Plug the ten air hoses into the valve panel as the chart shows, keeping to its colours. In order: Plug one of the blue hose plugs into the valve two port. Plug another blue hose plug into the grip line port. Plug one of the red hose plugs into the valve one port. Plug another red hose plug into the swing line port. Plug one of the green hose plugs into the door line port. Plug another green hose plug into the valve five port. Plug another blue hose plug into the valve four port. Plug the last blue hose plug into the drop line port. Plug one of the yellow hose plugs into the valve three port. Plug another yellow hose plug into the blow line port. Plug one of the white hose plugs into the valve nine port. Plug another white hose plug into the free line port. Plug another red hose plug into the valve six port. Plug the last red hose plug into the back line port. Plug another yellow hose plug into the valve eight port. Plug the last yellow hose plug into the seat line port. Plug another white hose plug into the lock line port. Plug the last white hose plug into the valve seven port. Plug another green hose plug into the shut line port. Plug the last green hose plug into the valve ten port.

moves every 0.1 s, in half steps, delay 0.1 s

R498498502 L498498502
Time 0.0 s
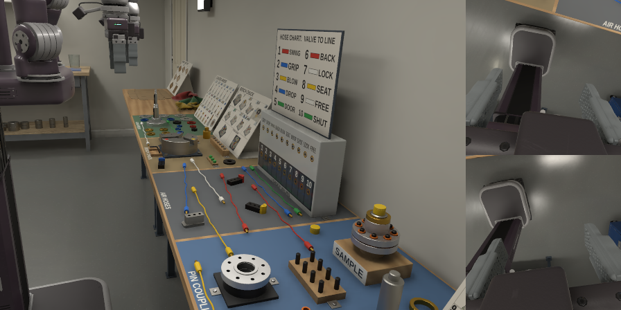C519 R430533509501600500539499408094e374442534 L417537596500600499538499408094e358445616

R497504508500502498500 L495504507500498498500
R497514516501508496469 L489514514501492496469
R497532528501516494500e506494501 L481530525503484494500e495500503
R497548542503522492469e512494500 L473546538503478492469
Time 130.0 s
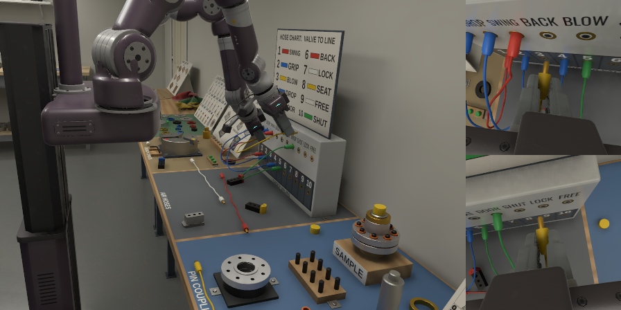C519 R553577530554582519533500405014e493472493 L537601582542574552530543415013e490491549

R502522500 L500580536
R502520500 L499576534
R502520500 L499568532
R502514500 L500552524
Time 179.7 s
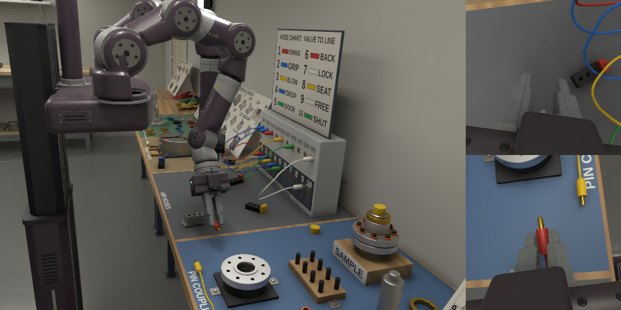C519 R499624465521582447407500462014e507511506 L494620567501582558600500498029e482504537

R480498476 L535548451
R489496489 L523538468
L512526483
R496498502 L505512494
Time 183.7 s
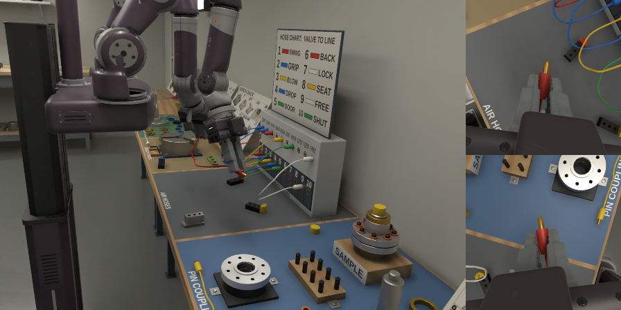C519 R516583475533588467431498428014e493463493 L483585559518582554595499469014e461469533

R550446563504468504500 L494434542502512500500
R556468584504468502500 L514460560502516500500
R558484602504468500500 L531482573502520500500
R558494610504466498500 L537494578502522500500
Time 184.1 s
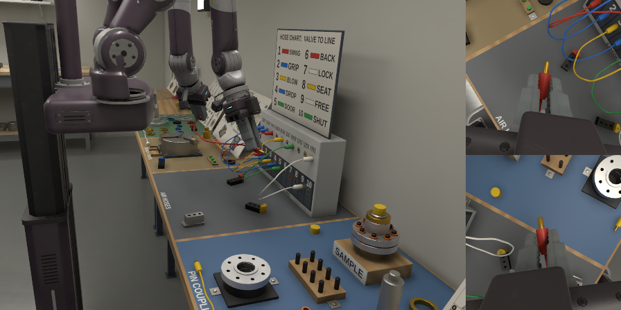C519 R527576491538590476449499414014e488458496 L485576570524582552591500458014e457460545

R556496608504466498500 L537496576500524500500
R552498602504466498500 L532498565500522498500
R549496595504466496500 L525498557502518498500
R548496589503466494500 L521496550502514498500
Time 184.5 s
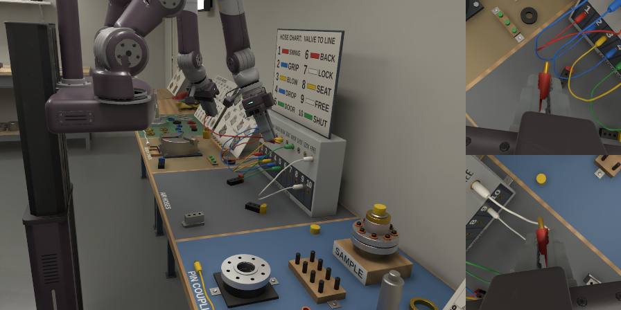C519 R539576513543590488472500404014e489461504 L492576585531582548584500445014e458460558

R548496587503466492500 L520496546500514498500
R548496587503466492500 L520498544500514500500
R544498587503466492500 L524498543500514500500
R530500581503470492500 L533498537500518500500
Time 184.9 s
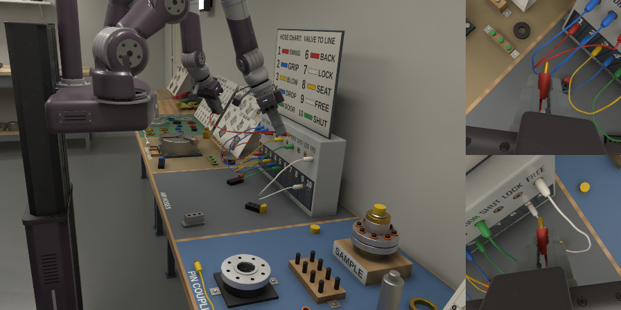C519 R549575531548588500496502400014e491466509 L497576595536582544577500437014e458461567

R513502574501472492500 L544496526500524498500
R492504565501474492500 L557494516500530498500
R476506560501476492500 L568492507502536498500
R466510557501478492500 L574492501500538498500
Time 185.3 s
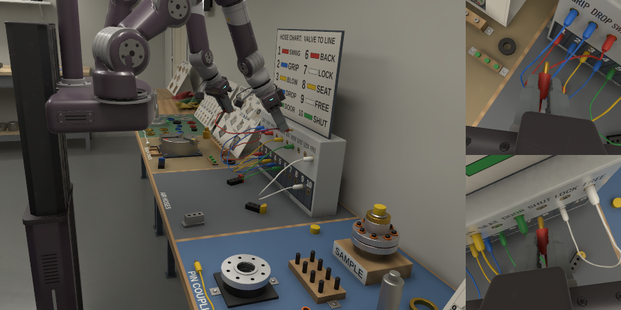C519 R549577546552585509515502401014e490469515 L509575599545582536562500422014e459462573

R465512553501480494500 L576492499500538500500
R469518551501482494500 L572494501500536500500
R474526544501484494500 L564496498500532498500
R487544533500488496500 L546504498498524498500
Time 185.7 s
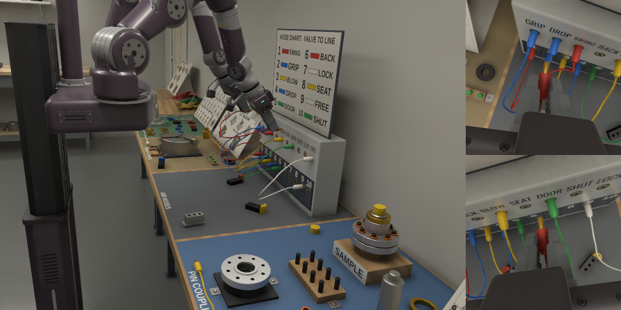C519 R543581557555582516528500404014e487473522 L525575600552582523540500408014e462466576

R496562520500492498500 L530510497498514498500
R507578511 L516518498
R514586505 L506522497
R516590502 L504522498
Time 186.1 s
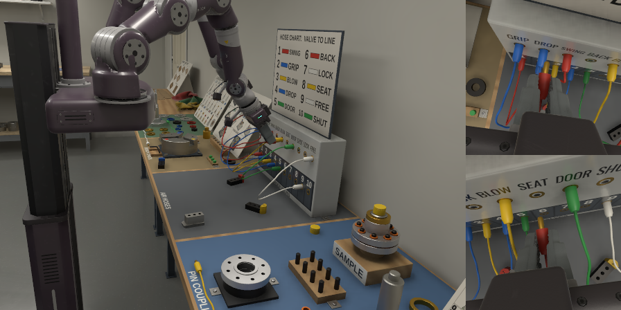C519 R544597561555582517531500405014e491487527 L529578600554582520535499406014e464470578

R514588501 L504522498
R514586501 L502520498
R514578501 L502520498
R510560501 L502514500
